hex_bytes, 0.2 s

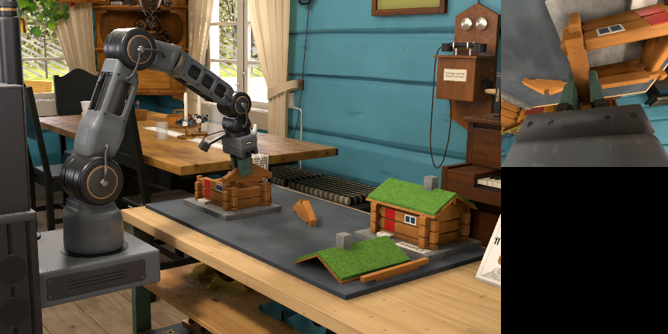R -20 351 1779, 13 98 13, -58 -3 82, 18. Base. Camera 487, 0 19 98, 100 0 0

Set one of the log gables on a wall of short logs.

8127FD864800800800FFF800800800
